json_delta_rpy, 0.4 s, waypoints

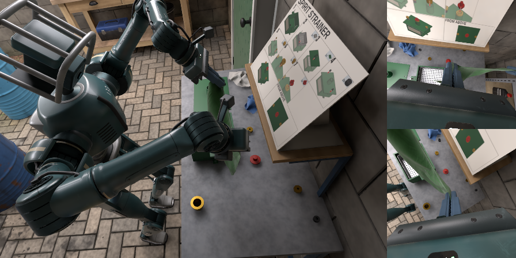R 569 -145 412, 29 44 -85, 96 -13 26, 2. L 516 58 461, 64 5 -77, 6 -100 -1, 2. Base. Camera 571 -500 928, -19 61 -77, 98 13 -13

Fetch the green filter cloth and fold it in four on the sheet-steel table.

{"right": {"position": {"x": 12.4, "y": -70.5, "z": 8.4}, "rotation": {"roll": -14.0, "pitch": 1.1, "yaw": 7.4}, "grip": 0.00}, "left": {"position": {"x": 19.4, "y": -59.7, "z": -35.0}, "rotation": {"roll": -0.9, "pitch": 3.8, "yaw": -3.5}, "grip": 0.00}}
